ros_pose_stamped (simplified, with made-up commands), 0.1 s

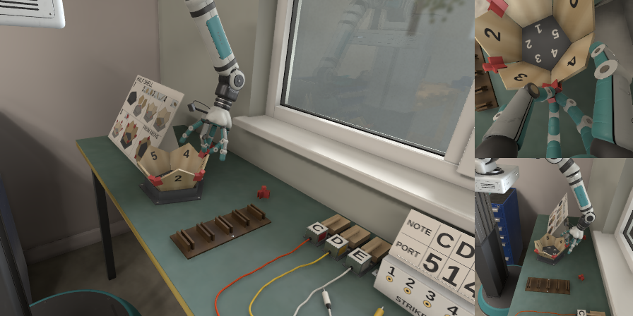R 548 -48 109, -40 -6 -91, 87 30 -40, 5, tips 0 -10 145, 89 -29 145, 6 7 145, -6 10 145, -89 -29 145. Base. Camera 50 -834 486, 58 71 -40, 79 -60 7
pose: {position: {x: 0.5485, y: -0.0476, z: 0.1087}, orientation: {x: -0.574, y: -0.792, z: 0.145, w: 0.149}}
gripper: {position: 0.0046}
thumb: {thumb_x: 0.0000, thumb_y: -0.0099, thumb_z: 0.1450}
index: {index_x: 0.0888, index_y: -0.0290, index_z: 0.1448}
middle: {middle_x: 0.0058, middle_y: 0.0074, middle_z: 0.1452}
ring: {ring_x: -0.0064, ring_y: 0.0097, ring_z: 0.1451}
little: {little_x: -0.0892, little_y: -0.0293, little_z: 0.1446}
base: {forward: 0.0000, left: 0.0000, turn_left: 0.000}

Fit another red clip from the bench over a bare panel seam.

pose: {position: {x: 0.5354, y: -0.0479, z: 0.0959}, orientation: {x: -0.574, y: -0.790, z: 0.150, w: 0.156}}
gripper: {position: 0.0120}
thumb: {thumb_x: 0.0000, thumb_y: 0.0146, thumb_z: 0.1266}
index: {index_x: 0.0896, index_y: -0.0292, index_z: 0.1446}
middle: {middle_x: -0.0083, middle_y: -0.0113, middle_z: 0.1284}
ring: {ring_x: 0.0072, ring_y: -0.0106, ring_z: 0.1292}
little: {little_x: -0.0892, little_y: -0.0295, little_z: 0.1445}
base: {forward: -0.0001, left: 0.0001, turn_left: 0.000}
